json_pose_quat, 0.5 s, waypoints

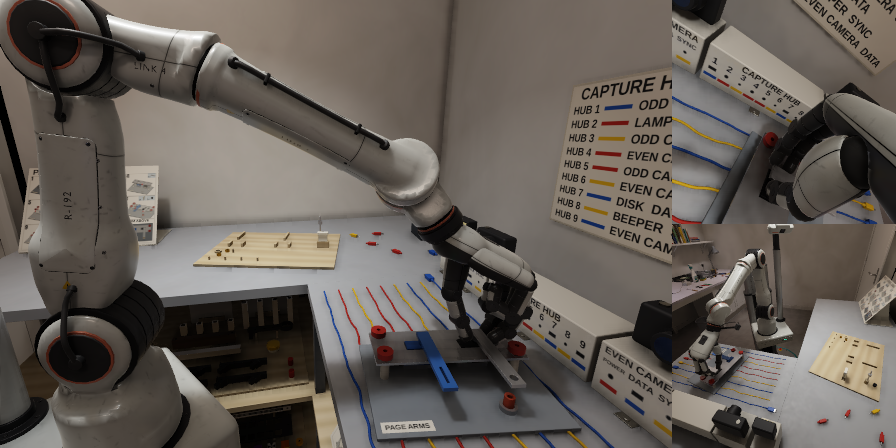R 485 -361 68, 0 -4 -100, 69 -72 3, 18, tips 21 46 176, 34 85 178, 9 86 178, -14 61 79, -31 59 72. Base. Camera -17 -500 380, 71 65 -27, 67 -74 0
{"arm": {"position": [0.485, -0.361, 0.068], "rotation": [0.016, 0.929, 0.370, -0.007], "gripper": 0.018, "thumb": [0.021, 0.046, 0.176], "index": [0.034, 0.085, 0.178], "middle": [0.009, 0.086, 0.178], "ring": [-0.014, 0.061, 0.079], "little": [-0.031, 0.059, 0.072]}, "base": [0.000, 0.000, 0.000]}

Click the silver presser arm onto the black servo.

{"arm": {"position": [0.483, -0.364, 0.071], "rotation": [-0.027, 0.922, 0.382, 0.061], "gripper": 0.025, "thumb": [0.021, 0.044, 0.176], "index": [0.034, 0.089, 0.178], "middle": [0.009, 0.089, 0.178], "ring": [-0.014, 0.058, 0.083], "little": [-0.031, 0.057, 0.076]}}
